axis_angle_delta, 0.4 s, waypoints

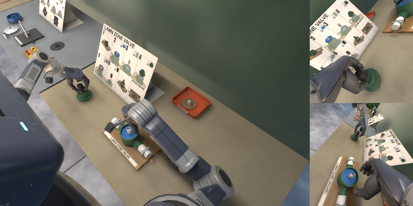R 406 79 148, 0 0 -100, 63 78 0, 54, tips 15 12 124, 21 82 126, 4 80 125, -13 81 122, -28 83 110. L 545 468 68, 0 0 -100, -65 76 0, 30, tips 15 -22 125, 24 -68 125, 6 -66 126, -10 -40 66, -22 -39 60. Base. Camera 57 -209 831, 56 28 -78, 41 -91 -4

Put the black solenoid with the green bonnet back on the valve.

right position: -0.2 -5.3 0.4; rotation: -0.61 0.78 0.13 0.2; gripper: 6.0; thumb: 0.0 -0.2 0.0; index: 0.0 0.2 0.0; middle: 0.0 0.5 0.0; ring: 0.0 0.4 -0.1; little: 0.1 0.3 -0.1
left position: 0.0 -0.1 0.1; gripper: 1.0; thumb: 0.0 -0.4 0.0; index: 0.0 0.7 0.0; middle: 0.0 0.4 -0.1; ring: 0.0 0.0 0.0; little: 0.0 0.0 0.0
base: 0.0 0.0 0.0
